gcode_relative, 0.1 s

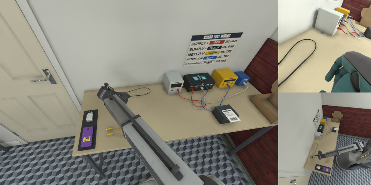R 695 296 85, 33 7 -94, 22 -98 1, 6, tips 18 30 104, 18 66 105, 6 36 87, -8 32 78, -18 32 70. Base. Head 0 46. Camera 34 172 849, 69 0 -72, 0 -100 0

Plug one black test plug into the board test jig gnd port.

G91 G1 X3.3 Y3.5 Z-1.4 A0.0 B0.0 C3.0 S6.4
